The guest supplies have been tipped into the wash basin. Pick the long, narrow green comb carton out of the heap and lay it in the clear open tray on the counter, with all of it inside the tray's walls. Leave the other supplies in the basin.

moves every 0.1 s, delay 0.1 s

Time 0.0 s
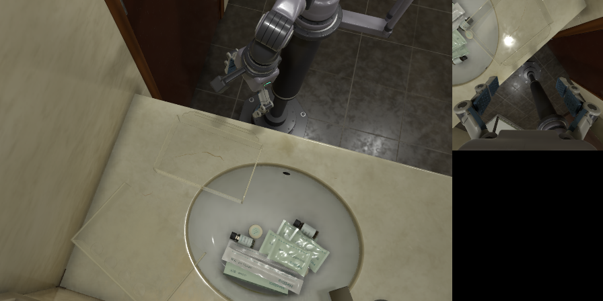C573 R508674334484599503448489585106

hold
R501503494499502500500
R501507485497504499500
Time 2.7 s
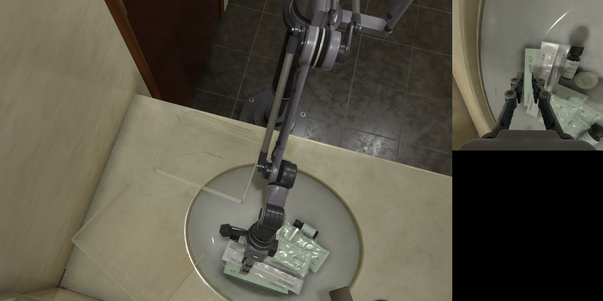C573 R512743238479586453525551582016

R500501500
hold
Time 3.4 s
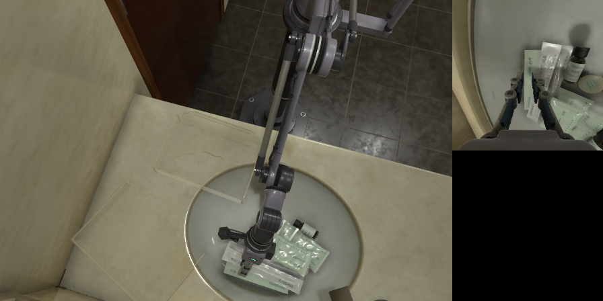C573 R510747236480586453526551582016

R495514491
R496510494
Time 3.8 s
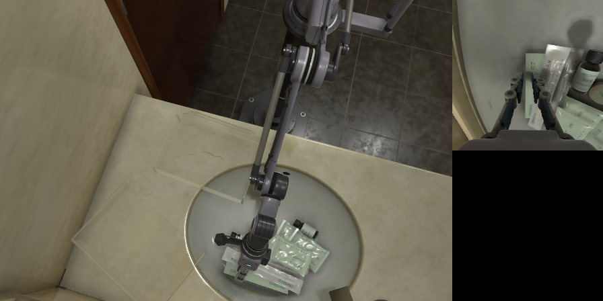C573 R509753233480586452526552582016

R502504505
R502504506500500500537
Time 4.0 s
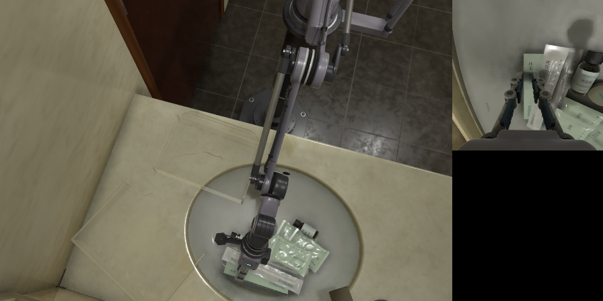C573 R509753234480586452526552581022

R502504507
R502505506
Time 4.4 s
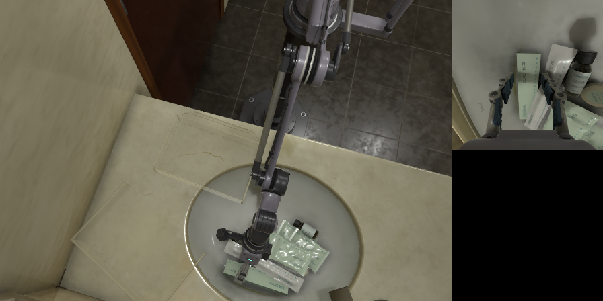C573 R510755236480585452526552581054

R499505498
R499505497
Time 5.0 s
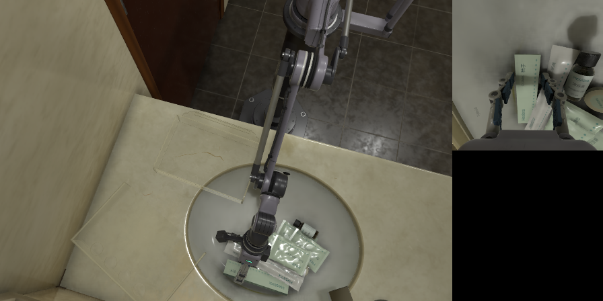C573 R509758235480586452526552582054

hold
hold
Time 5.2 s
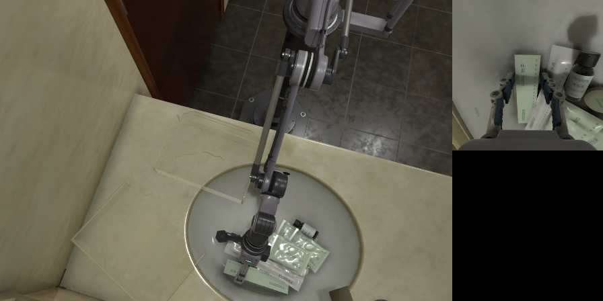C573 R509758235480586452526552582045

hold
hold
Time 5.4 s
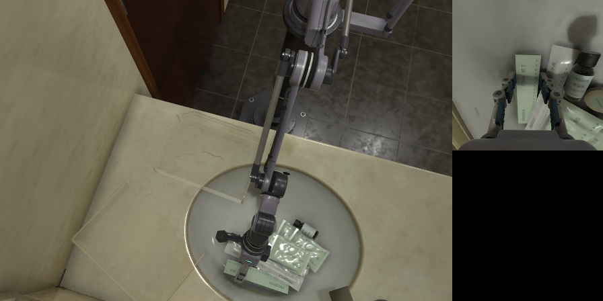C573 R509758235480586452526552582044

R500495500500500500492
R500487501
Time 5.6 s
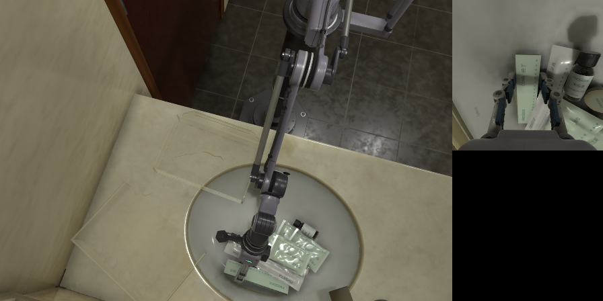C573 R509758235480586452526552582044

R501477504
R502468506
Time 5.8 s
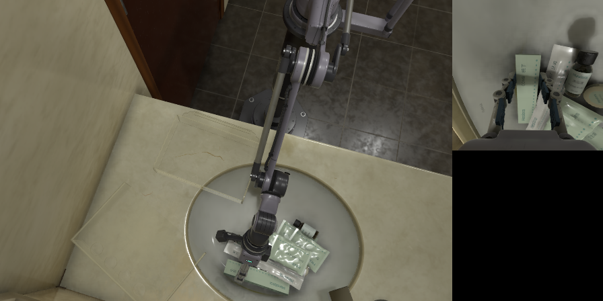C573 R509754236480586452526552582044

R503462509
R503460512
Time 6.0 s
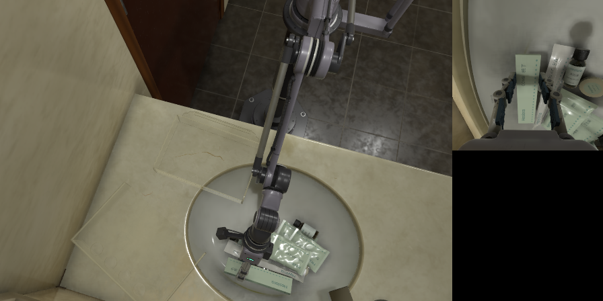C573 R510746237480586452526552582044

R503465512
R502473509
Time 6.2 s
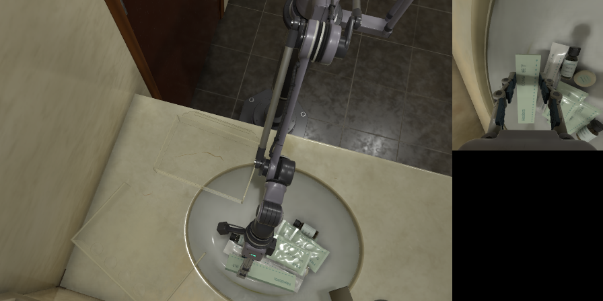C573 R511736241480586452526552582044

R502484505
R501494502
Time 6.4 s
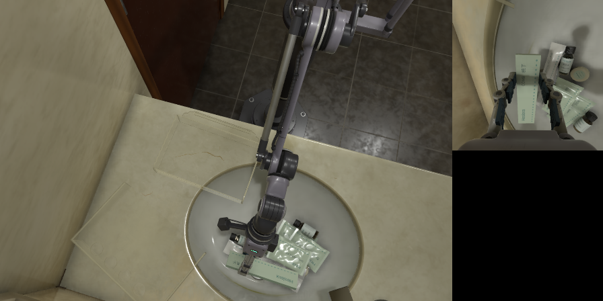C573 R511732242480586452526552582044

R500499500
hold
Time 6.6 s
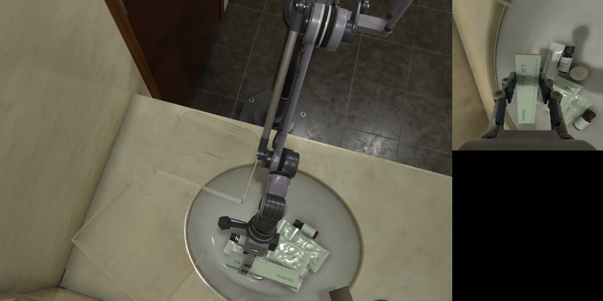C573 R511731242480586452526552582044

hold
R499495503
R496486507
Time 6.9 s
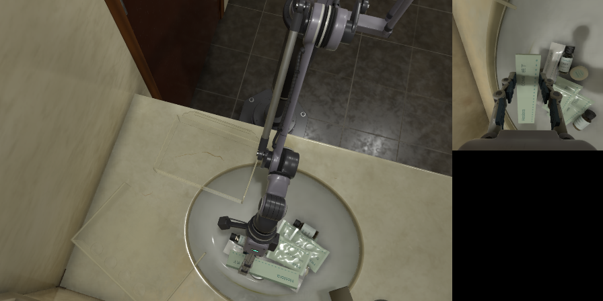C573 R511731242480586452526552582044

R493477512
R492471516
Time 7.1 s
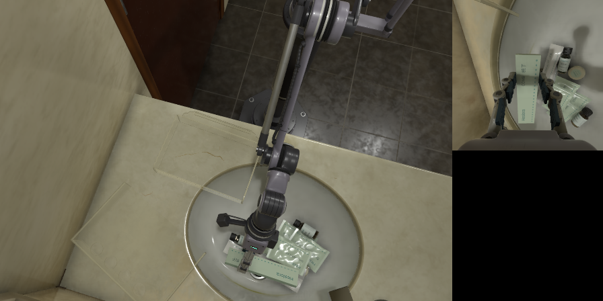C573 R510726245480586452526552582044

R490465521
R487461525501501499500
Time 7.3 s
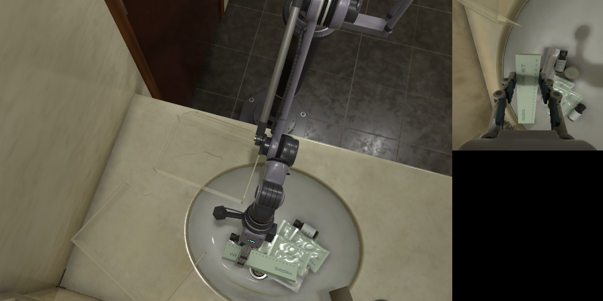C573 R508720248480586452526552582044

R484463531503501498500
R482469536505500498500
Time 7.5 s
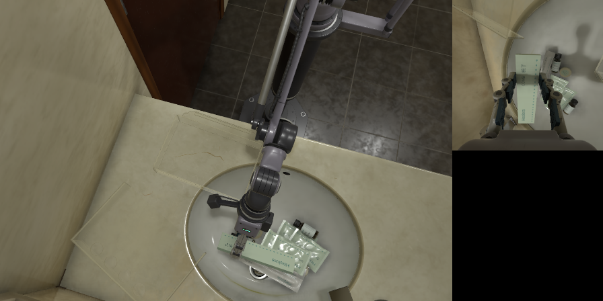C573 R505711254481586453528550582044

R479477541507500498500
R477484544510501497500
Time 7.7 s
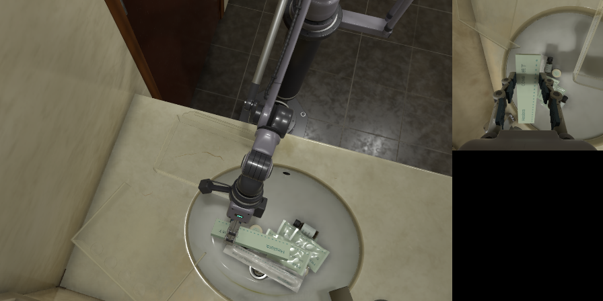C573 R501705262482589457528546584044

R477491546512501496500
R477497547512501496500
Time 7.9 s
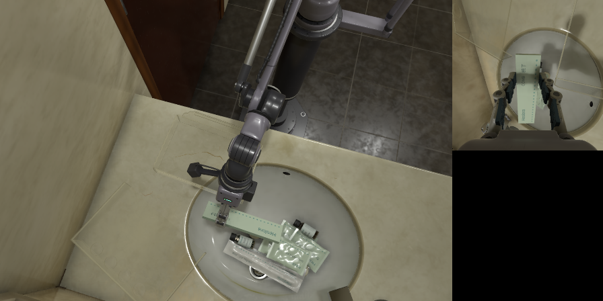C573 R495702275485593467530536588044

R476500548513501496500
R476500548513501496500
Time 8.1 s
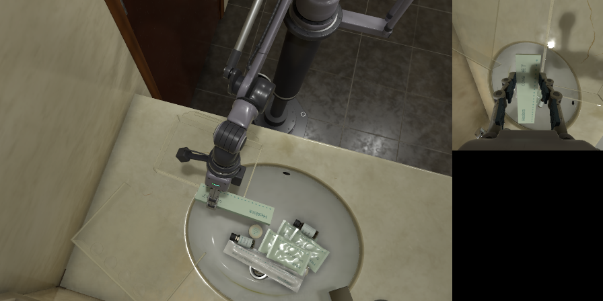C573 R489702286488596475532527591044

R476501548513501496500
R476505548513502496500
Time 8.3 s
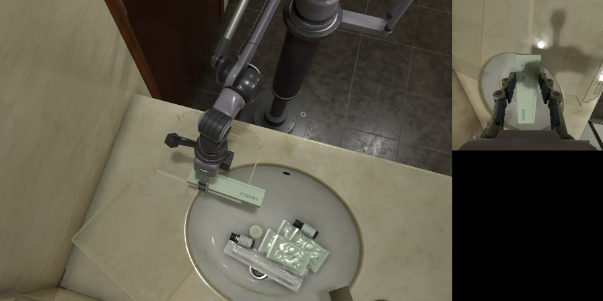C573 R484702296491598485533518593044

R479514542512501496500
R483526534511501497500
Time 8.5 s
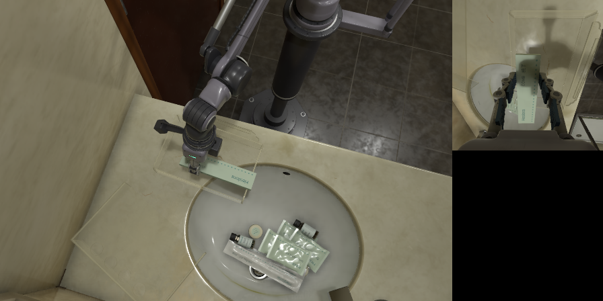C573 R480703304493599491535510593044

R489533522508501498500
R494533512505500499500
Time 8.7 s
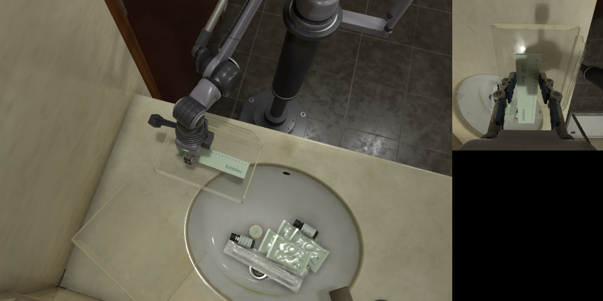C573 R477712311496600500535502593044

R497527505
R499519502501500500500
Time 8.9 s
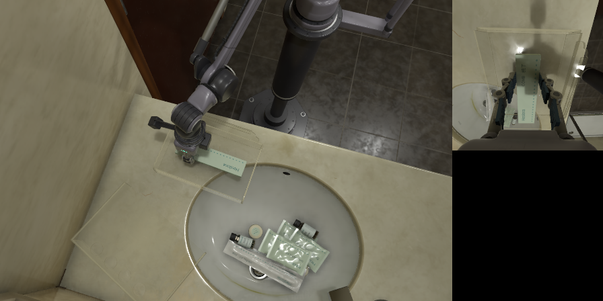C573 R476718313496600502535500594044

R500511501
hold
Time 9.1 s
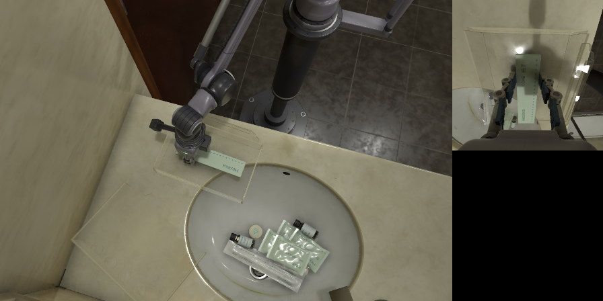C573 R476721313496600502535500594044

R500501500
hold
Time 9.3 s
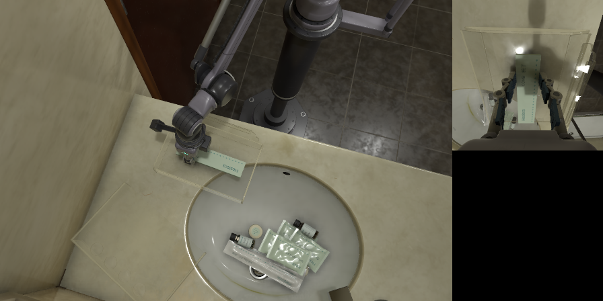C573 R476721313496600502535500594044

hold
R500501500
R500503499501500499500
R500505499
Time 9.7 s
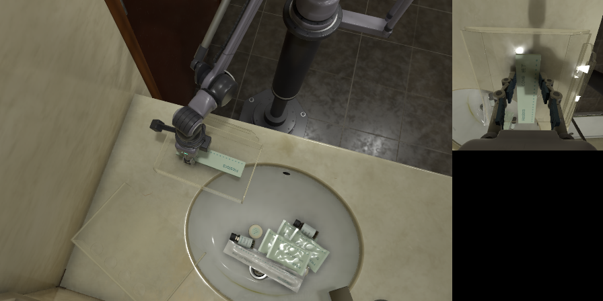C573 R476721313496600502535500594044

R500506500
R500506500
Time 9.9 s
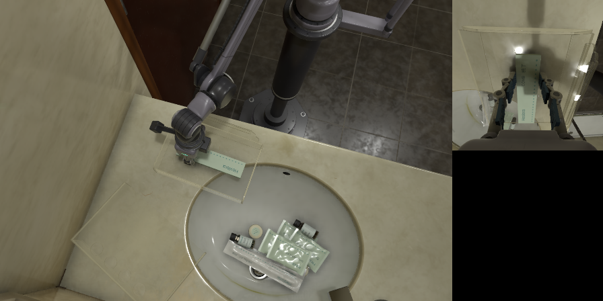C573 R476723313497600503535498594044

R500505500
R500500500
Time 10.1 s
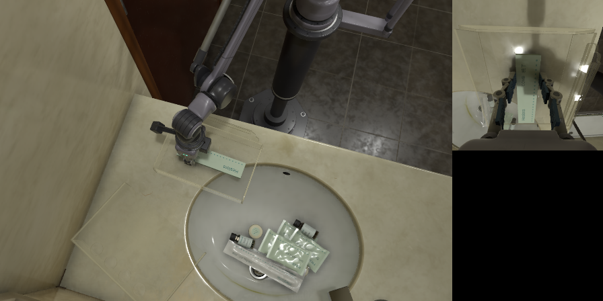C573 R476723313497600503535499594044

hold
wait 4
R499500500500500500518
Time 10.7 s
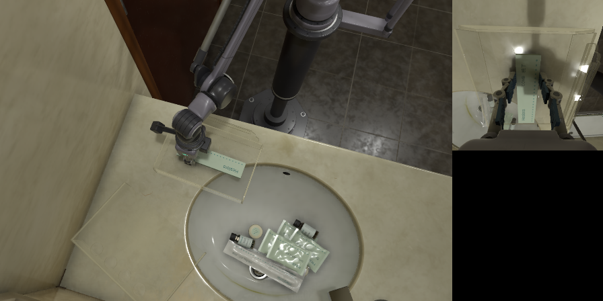C573 R476723313497600503535498594044

hold
R500500500
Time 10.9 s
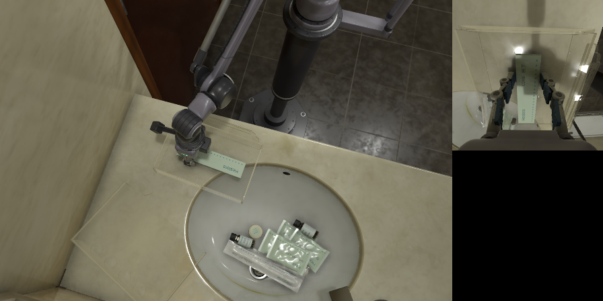C573 R476723313497600503535498594059

hold
R500495500
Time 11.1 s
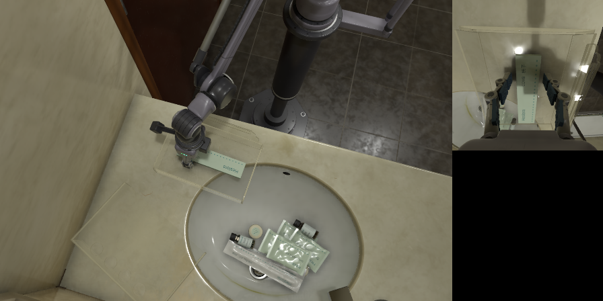C573 R476723313497600503535498594062

R500487500
R501477501499500501500
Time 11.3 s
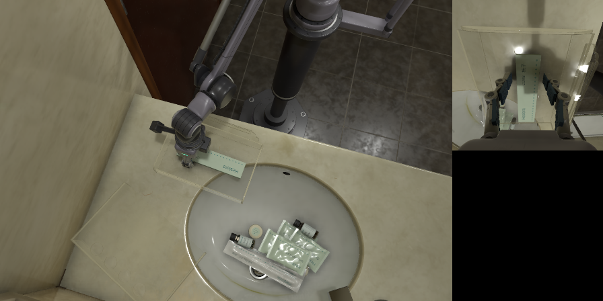C573 R476722313497600503535498594062

R503468502497500503500
R505462504494499505500
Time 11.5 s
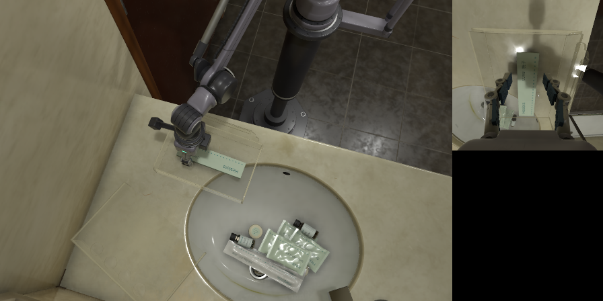C573 R476716313496600502535500594062

R507460507491499507500
R508463509489499508500
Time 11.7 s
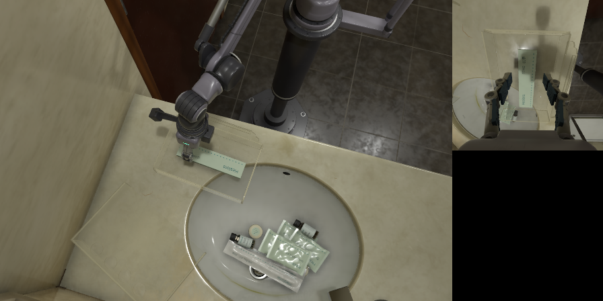C573 R477707314491600496534506594062

R508469510489498508500
R506476509490498507500
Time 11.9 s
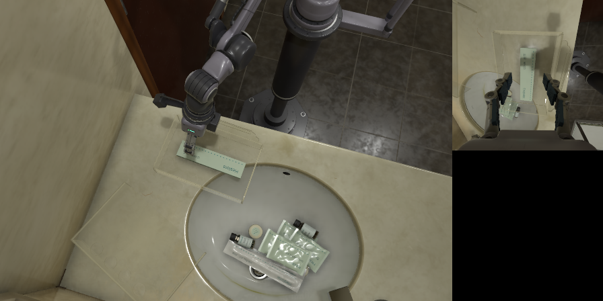C573 R479699316485598488533516593062

R505482506492499506500
R504488504495500504500
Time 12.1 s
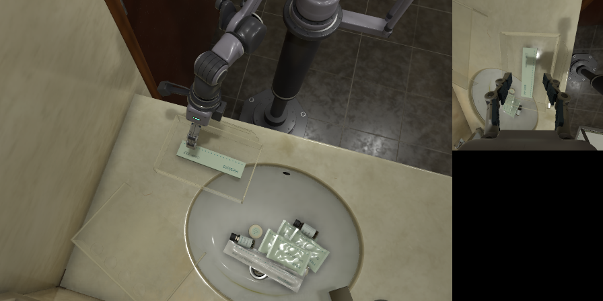C573 R480694318480596481530524592062

hold
hold
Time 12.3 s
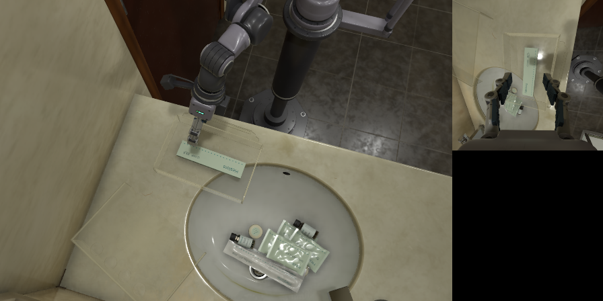C573 R481692319478595478530528591062

hold
hold
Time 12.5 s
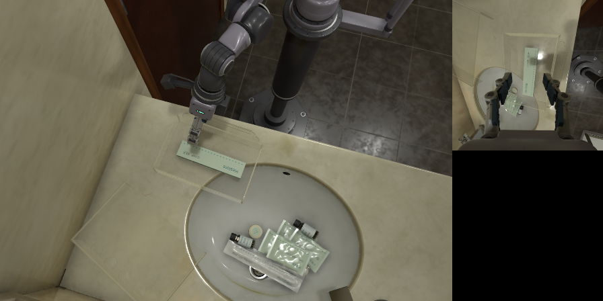C573 R481692319478595478530528591062

hold
hold
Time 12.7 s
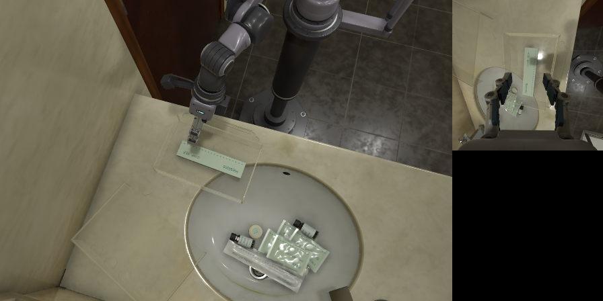C573 R481692319478595478530528591062

hold
hold
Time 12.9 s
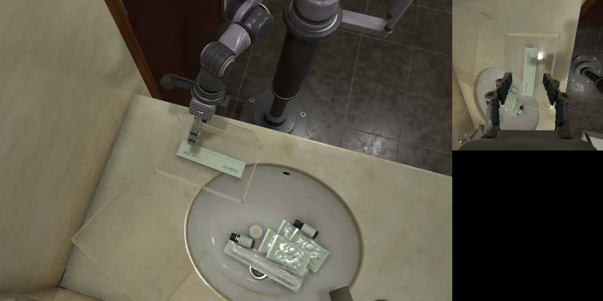C573 R481692319478595478530528591062

hold
hold
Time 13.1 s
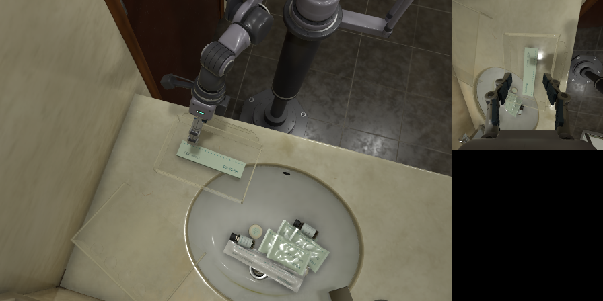C573 R481692319478595478530528591062

done
